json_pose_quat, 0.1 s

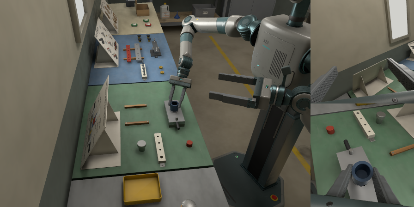R 495 -259 934, 49 47 -73, 69 -72 0, 50. L 585 185 1363, 66 -74 -7, -75 -66 -5, 128. Base. Camera 1071 744 1829, -33 -72 -61, -91 41 0
{"right": {"position": [0.495, -0.259, 0.934], "rotation": [0.135, -0.864, -0.345, -0.339], "gripper": 0.050}, "left": {"position": [0.585, 0.185, 1.363], "rotation": [0.263, 0.661, -0.315, 0.628], "gripper": 0.128}, "base": [0.000, 0.000, 0.000]}

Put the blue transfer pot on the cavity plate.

{"right": {"position": [0.495, -0.259, 0.931], "rotation": [0.136, -0.864, -0.345, -0.340], "gripper": 0.040}, "left": {"rotation": [0.264, 0.661, -0.315, 0.628]}}
